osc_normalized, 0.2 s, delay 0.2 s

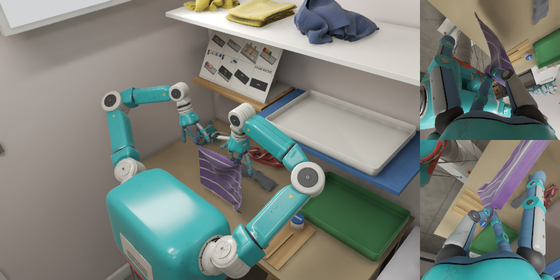R 342 -28 337, 1 18 -98, 99 -10 -1, 0, tips 0 -4 125, 83 0 119, 0 7 128, -76 0 122. L 349 214 307, -5 -40 -92, 99 12 -11, 0, tips 0 8 125, 75 0 122, 0 -2 126, -75 0 122. Base. Camera -340 -722 1153, 51 62 -59, 73 -68 -8

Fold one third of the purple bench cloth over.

[-0.001, 0.001, -0.047, -0.010, 0.000, 0.055, 1.00, 0.000, 0.000, 0.000, 0.000, 0.000, 0.000, 0.000, 0.000, 0.000, 0.000, 0.000, 0.000, -0.019, 0.033, 0.018, 0.116, -0.044, -0.064, 1.00, 0.000, 0.000, 0.000, 0.000, 0.000, 0.000, 0.000, 0.000, 0.000, 0.000, 0.000, 0.000, 0.000, 0.000, 0.000]
